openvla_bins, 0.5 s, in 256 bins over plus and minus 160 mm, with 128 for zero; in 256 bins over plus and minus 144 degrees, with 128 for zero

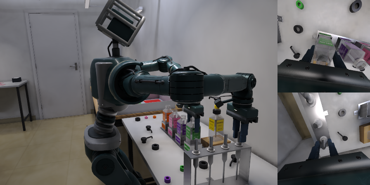R 376 166 762, 3 98 21, -20 -20 96, 27. L 271 175 1013, 4 98 21, -26 -19 95, 55. Base. Camera 524, -4 -98 -21

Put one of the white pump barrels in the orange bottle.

128 129 128 128 128 128 1 128 139 130 128 128 128 106 128 128 128
